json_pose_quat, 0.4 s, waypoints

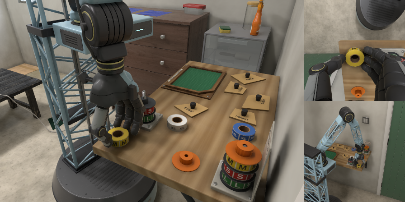R 457 -237 31, -1 0 -100, -16 99 1, 52, tips 0 -37 176, 30 35 177, 0 38 178, -30 35 177. Camera 834 -524 400, -57 64 -51, 75 66 0
{"arm": {"position": [0.457, -0.237, 0.031], "rotation": [0.006, 0.082, -0.997, -0.002], "gripper": 0.052, "thumb": [0.000, -0.037, 0.176], "index": [0.030, 0.035, 0.177], "middle": [0.000, 0.038, 0.178], "ring": [-0.030, 0.035, 0.177]}}

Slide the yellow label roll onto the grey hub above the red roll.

{"arm": {"position": [0.456, -0.233, 0.064], "rotation": [0.006, 0.087, -0.996, -0.002], "gripper": 0.037, "thumb": [0.000, -0.033, 0.175], "index": [0.030, 0.033, 0.177], "middle": [0.000, 0.031, 0.177], "ring": [-0.030, 0.033, 0.177]}}
